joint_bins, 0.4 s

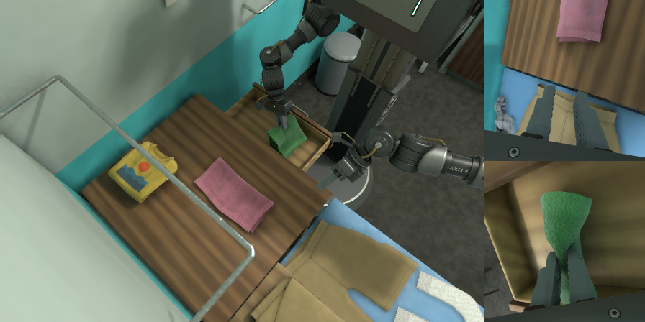R joints -19 -3 14 94 -61 -58 44, 258 -154 772, 12 43 -89, 3 -90 -43, 10. L joints 29 42 -75 122 -3 -65 -7, 450 150 979, 63 -23 -74, -77 -2 -64, 22. Torso joints 945. Base. Camera 881 259 1882, -32 -33 -89, -70 71 -2

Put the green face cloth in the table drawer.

133 141 137 113 119 142 127 13 128 128 128 128 128 128 128 51 128 128 128 128
